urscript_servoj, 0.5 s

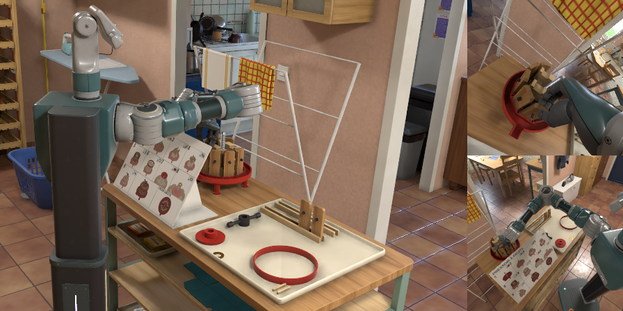R joints 102 59 -113 104 54 -81 102, 573 -324 172, 2 -1 -100, 64 -77 2, 5, tips 14 34 124, 24 55 125, 5 54 125, -10 43 56, -22 42 51. Torso joints 750. Base. Camera -1501 -371 903, 94 -3 -35, -1 -100 5
servoj([1.7845, 1.0267, -1.9796, 1.8123, 0.9496, -1.4122, 1.7750])
rq_move(241)
set_thumb([0.014, 0.034, 0.124])
set_index([0.024, 0.055, 0.125])
set_middle([0.005, 0.054, 0.125])
set_ring([-0.010, 0.043, 0.056])
set_little([-0.022, 0.042, 0.051])
set_torso([0.750])
set_base([0.000, 0.000, 0.0000])

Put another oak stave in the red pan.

servoj([1.8236, 1.0534, -1.9536, 1.8352, 0.9771, -1.4425, 1.7216])
rq_move(212)
set_thumb([0.015, 0.028, 0.125])
set_index([0.024, 0.063, 0.125])
set_middle([0.005, 0.062, 0.125])
set_ring([-0.010, 0.042, 0.057])
set_little([-0.022, 0.041, 0.052])
set_base([0.000, 0.000, 0.0003])
